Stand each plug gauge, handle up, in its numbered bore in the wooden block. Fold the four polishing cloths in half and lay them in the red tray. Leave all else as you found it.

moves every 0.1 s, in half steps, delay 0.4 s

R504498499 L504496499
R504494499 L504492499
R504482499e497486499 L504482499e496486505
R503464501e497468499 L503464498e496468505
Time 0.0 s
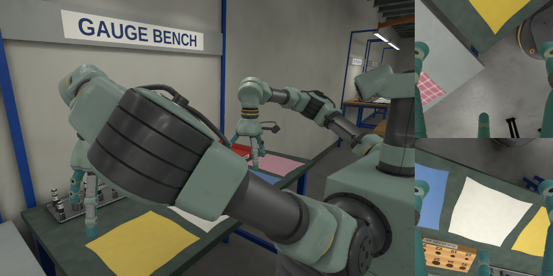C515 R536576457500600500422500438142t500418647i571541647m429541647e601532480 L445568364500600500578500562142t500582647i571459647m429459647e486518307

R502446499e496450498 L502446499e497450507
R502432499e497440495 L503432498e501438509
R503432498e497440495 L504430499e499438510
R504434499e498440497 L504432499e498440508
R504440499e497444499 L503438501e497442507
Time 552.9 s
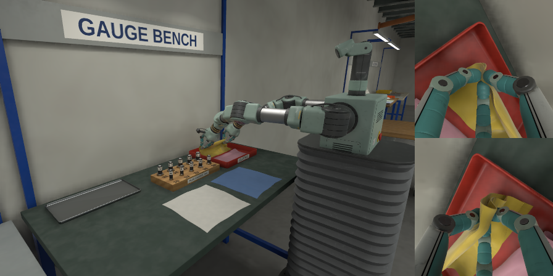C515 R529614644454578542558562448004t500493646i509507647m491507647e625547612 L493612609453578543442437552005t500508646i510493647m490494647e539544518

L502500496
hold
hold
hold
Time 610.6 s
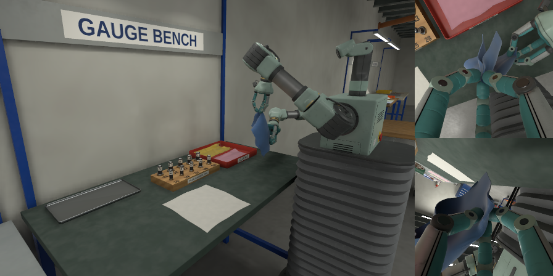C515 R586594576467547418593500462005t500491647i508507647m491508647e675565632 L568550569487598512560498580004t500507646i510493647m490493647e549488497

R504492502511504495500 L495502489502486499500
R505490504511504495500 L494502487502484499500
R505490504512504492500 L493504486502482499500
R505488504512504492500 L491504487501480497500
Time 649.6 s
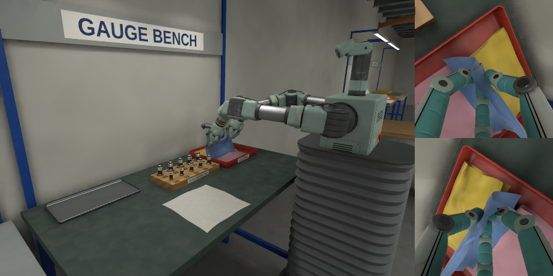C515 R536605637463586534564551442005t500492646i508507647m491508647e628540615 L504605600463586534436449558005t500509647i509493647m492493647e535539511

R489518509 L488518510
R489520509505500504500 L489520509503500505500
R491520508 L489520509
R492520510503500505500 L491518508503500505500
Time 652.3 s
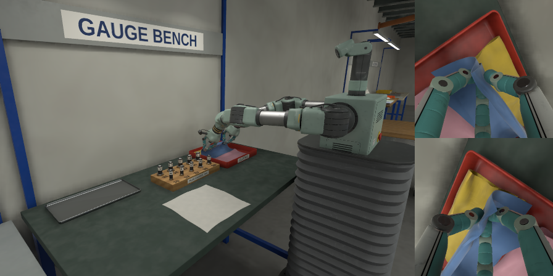C515 R530614642458582538561557445005t500492646i508507647m491508647e624549611 L497613606458582538439443555005t500509647i509493647m492493647e538548516

R528444474492500491500 L528444474492500491500
R533438471492500491500 L532438469492500491500
R537434466491500489500 L539436465491500489500
R544434461490500488500 L543436460490500488500
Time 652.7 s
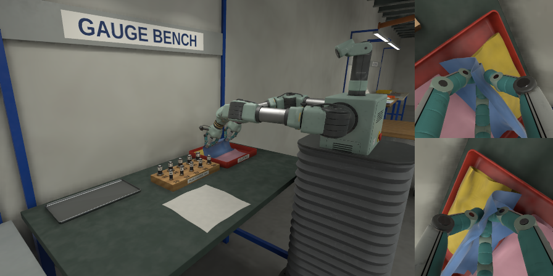C515 R533607640461585536563553443005t500492646i508507647m491508647e626544613 L500607603461585536437447557005t500509647i509493647m492493647e536543513

R548440456490500488500 L547440455490500488500
R555450449488500486500 L555450449487500487500
R562460445487500487500e524454508 L564460444486500485500
R569472438486500485500e528460510 L569474438486500485500e495462474
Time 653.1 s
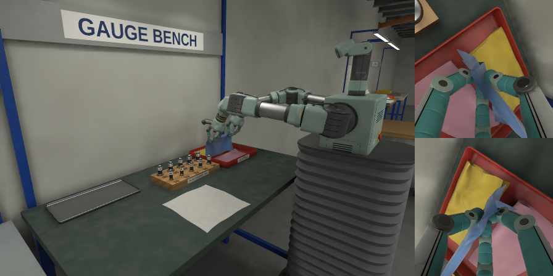C515 R537599636464588532565548441005t500492646i508507647m491508647e629536615 L505599599464588533435452559005t500509647i509493647m492493647e534535510

R576482433485500484500 L573482433486500485500
R578488429486500483500 L577490428486500485500
R580492428486500483500 L580492428485500484500
R578494429486500483500 L580494428485500484500
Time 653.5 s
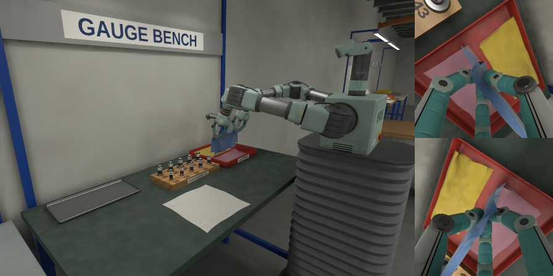C515 R547590627471592526568539438005t500492646i508507647m491508647e633527617 L514590590472592526432461562005t500509647i509493647m492493647e533527505

R578496429485500484500 L578494429486500483500
R578496432486500485500 L576496431486500483500
R576498433486500485500 L573498433487500484500
R571500437490500488500 L571502437487500487500
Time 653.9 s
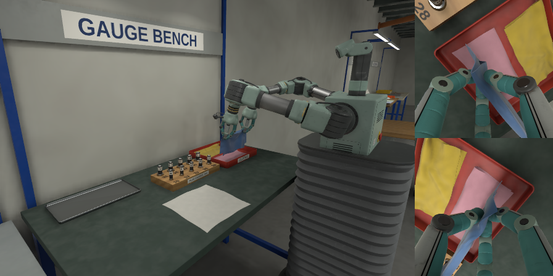C515 R558589617479596520571529436005t500492646i508507647m491508647e639521619 L525589581478595520429470564005t500509647i509493647m492493647e532521499

R566502440491500489500 L566502440492500491500
R564506444493500493500 L562506442493500493500
R564508444493500493500 L561506443494500494500
R564508444494500494500 L562508445494500494500
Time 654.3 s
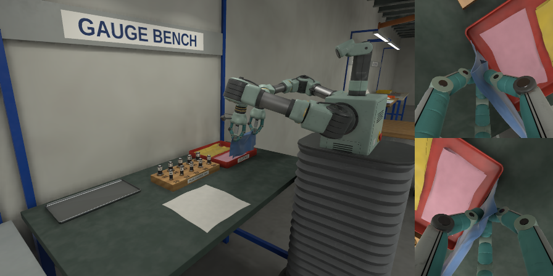C515 R570588606487598512573518434005t500492646i508507647m491508647e644519621 L537589569487598513427482566005t500509647i509493647m492492647e530519494

R562510445494500494500 L562510445494500494500
R562510445496500493500 L562510445494500494500
R562510445496500493500 L562510445496500493500
R560510446496500493500 L560510446496500493500
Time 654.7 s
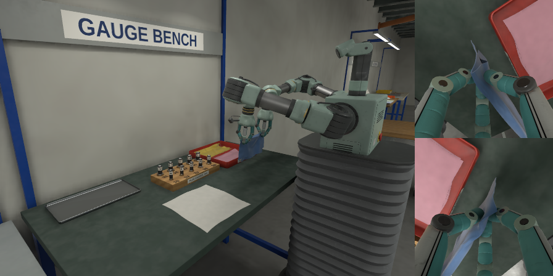C515 R582590596492599508574511433005t500492646i508507647m491508647e648519623 L549590559491599508426488567005t500509647i509493647m492492647e529518490

R557508448494500494500 L557510448496500493500
R546506458 L546508458
R533504471 L532504469496500498500
R520502482 L520502482
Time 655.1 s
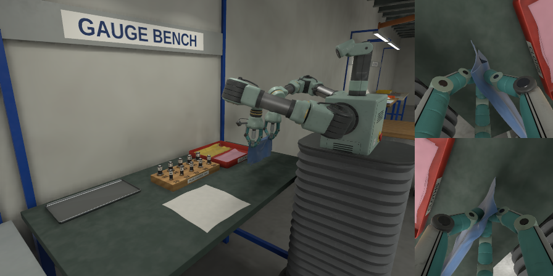C515 R591592587495600505574507433005t500492646i508507647m491508647e650520624 L558592550494600505426492567005t500509647i509493647m492492647e528519488

R509500492499500498500
L505498497499500498500
hold
hold
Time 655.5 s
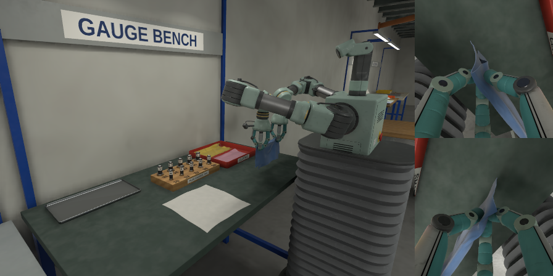C515 R598593581497600503574504433005t500492646i508507647m491508647e651521625 L565593544497600503426495567005t500509647i509493647m492492647e527520486

hold
hold
hold
R500498500 L500498500
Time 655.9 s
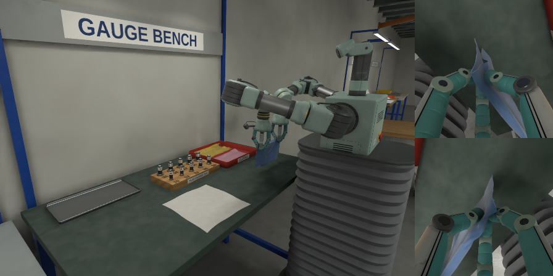C515 R599593580497600503574504433005t500492646i508507647m491508647e651521625 L566593543497600503426496567005t500509647i509493647m492492647e527521486

hold
hold
hold
hold
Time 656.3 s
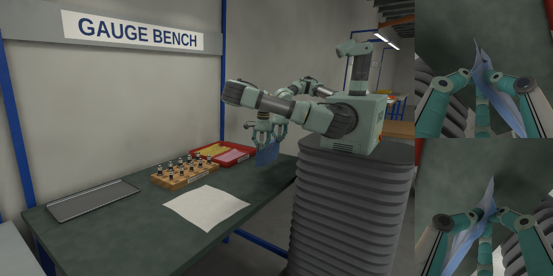C515 R599593580497600502574504433005t500492646i508507647m491508647e651521625 L566593543497600503426496567005t500509647i509493647m492492647e527521486

hold
hold
R500504500 L501504502
R497512502501500502500 L498512504501500502500
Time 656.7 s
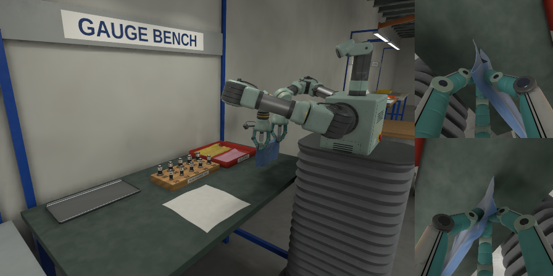C515 R599593580497600502574504433005t500492646i508507647m491508647e651521625 L566593544497600503426496567005t500509647i509493647m492492647e527521486

R494520506502500503500 L496520508502500503500
R493524507 L494524509
R492526510504500502500 L491524511504500502500
R491526511504500502500 L491526511504500502500
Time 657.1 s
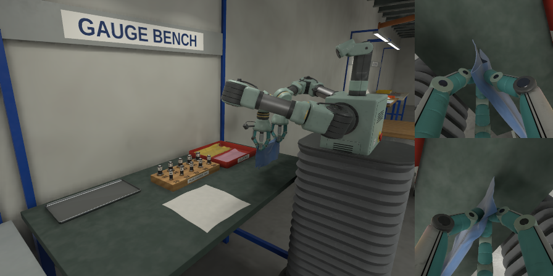C515 R599594580497600503574504433005t500492646i508507647m491508647e651521625 L566594544497600503426496567005t500509647i509493647m492492647e527521486

R489526512505500504500 L486524512505500504500
R486524512503500505500 L485524514503500505500
R485522514503500505500 L484522515504500507500
R482522517504500507500 L484520515504500507500
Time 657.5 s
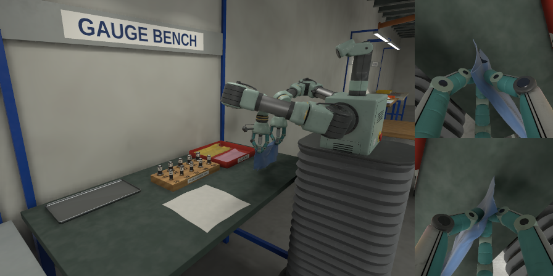C515 R597597582496600503574505433005t500492646i508507647m491508647e650523625 L565597545496600504426495567005t500509647i509493647m492492647e527523488

R482520519 L482520517506500506500e500510507
R479518519506500506500 L480518518505500504500
R480518518506500506500 L479518519505500504500
R480518518506500506500 L479518519504500507500
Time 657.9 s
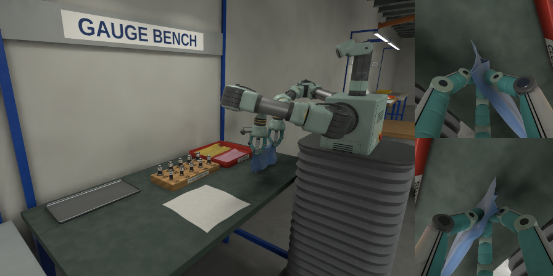C515 R595602584494600506574508433005t500492646i508507647m491508647e649526626 L562602548493600506426491567005t500509647i509493647m492492647e527526489

R480518518504500507500 L480518518504500507500
R480518518504500507500 L482518519506500506500
R482518517504500507500 L484518515506500506500
R484518515506500506500 L485518514
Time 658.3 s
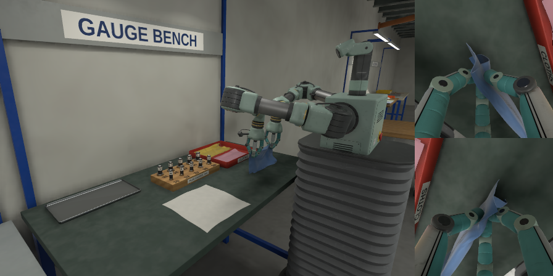C515 R591605587491599509574512433005t500492646i508507647m491508647e648528626 L558605551491599509426488566005t500509647i509493647m492492647e527527490

R485518514 L484518513503500505500
R486520512505500504500 L485518514505500504500
R486520512503500505500 L486520512506500506500
R486520512504500507500 L487520513506500506500
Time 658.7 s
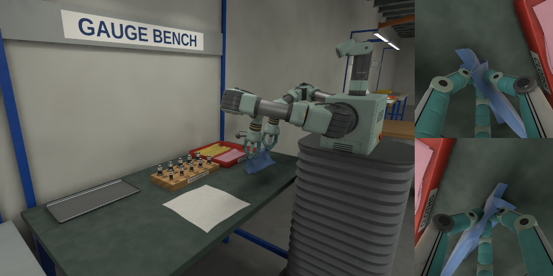C515 R588608590488599511573516434005t500492646i508507647m491508647e648530626 L555608554488599511427484566005t500509647i509493647m492492647e527529491

R487520513504500507500 L486520512504500507500
R489520512505500504500 L487518513503500505500
R489520509505500504500 L488520510503500505500
R489518509505500504500 L489520509505500504500
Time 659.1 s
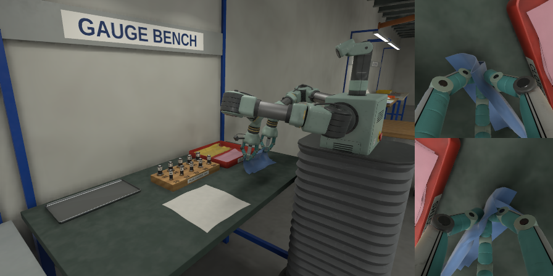C515 R585612593486598513573519434005t500492646i508507647m491508647e647533626 L553612556486598513427481566005t500509647i509493647m492492647e526532492

R491518508503500505500 L493518507505500504500
R493516507503500505500 L493516507505500504500
R494516506503500505500 L494514506503500505500
R494514506503500505500 L494514506503500505500
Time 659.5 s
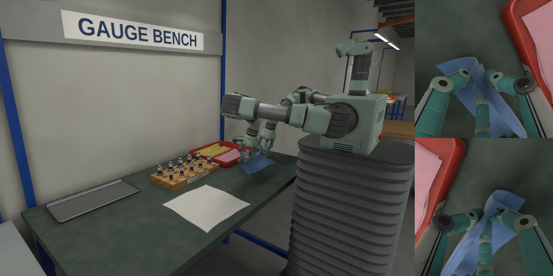C515 R583616595483597516572523435005t500492646i508507647m491508647e646535626 L550616559483597516428477565005t500509647i509493647m492492647e526534493

R493514504505500504500 L496514505
R495514503e494506499 L496514505504500502500
R497514502504500502500 L497514502504500502500
R498512504502500503500 L497512502
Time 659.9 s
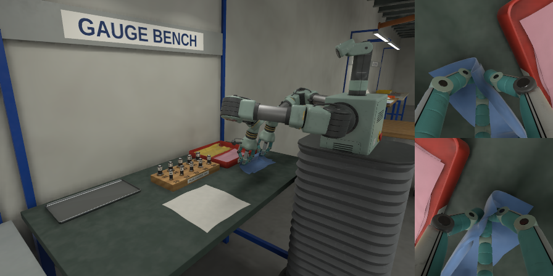C515 R581619596481597517572526435005t500492646i508507647m491508647e645538626 L548619560481596518428474565005t500509647i509493647m492492647e526536493

L498508501502500503500
L500502500
hold
hold
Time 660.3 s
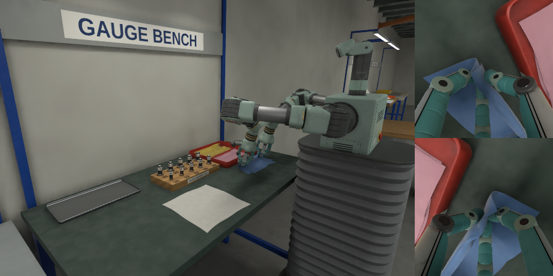C515 R580622597479596519571528436005t500492646i508507647m491508647e644539625 L547621561479596520429471564005t500509647i509493647m492492647e526538494

hold
Lt500507500
Lt500508498
Lt500508498
Lt500510499
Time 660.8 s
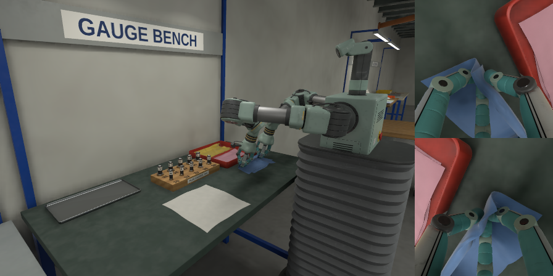C515 R580622598478596520571529436005t500492646i508507647m491508647e644540625 L547622562478595520429470564005t500509647i509493647m492492647e526539494

Lt500513501
Lt500515502
Lt500515501
hold
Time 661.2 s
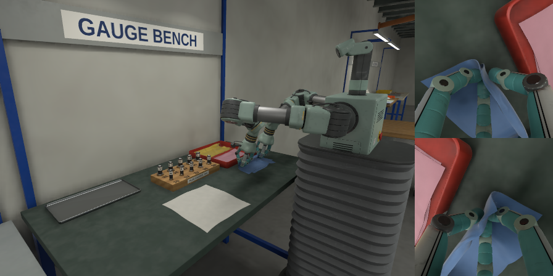C515 R580622598478596520571529436005t500492646i508507647m491508647e644540625 L547622562478595520429470564009t500517645i509495647m491495647e526539494

Lt500505500
hold
hold
hold
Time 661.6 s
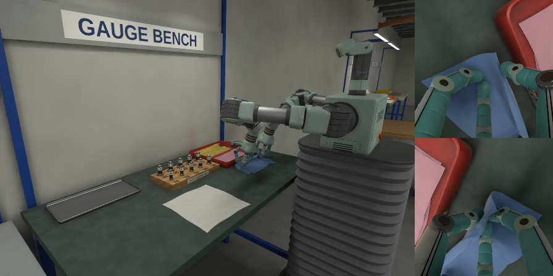C515 R580622598478596520571529436005t500492646i508507647m491508647e644540625 L547622562478595520429470564021t500535646i509495647m491495647e526539494

Rt500492499
hold
Rt500492499
Rt500488500
Rt500487501
Rt500486501
Rt500486501
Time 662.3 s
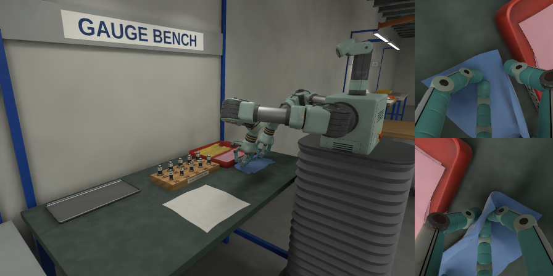C515 R580622598478596520571529436007t500486645i509506647m491506647e644540625 L547622562478595520429470564022t500538647i509495647m491495647e526539494

hold
hold
hold
hold
